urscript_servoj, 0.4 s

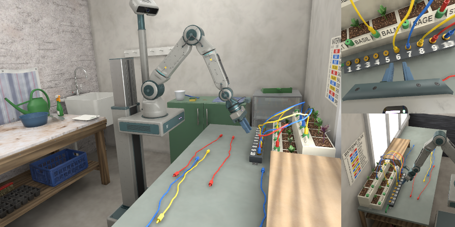R joints -4 37 0 121 -1 -9 16, 599 44 90, 52 5 -85, -14 -98 -14, 24. Torso joints 520. Base. Camera 718 -1151 472, -42 88 -23, 91 42 -6
servoj([-0.0741, 0.6466, 0.0043, 2.1119, -0.0232, -0.1649, 0.2786])
rq_move(200)
set_torso([0.520])
set_base([0.000, 0.000, 0.0000])

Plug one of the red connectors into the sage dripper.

servoj([0.0588, 0.6271, 0.1418, 2.0677, 0.0683, 0.0693, 0.3983])
set_base([0.000, 0.000, -0.0001])
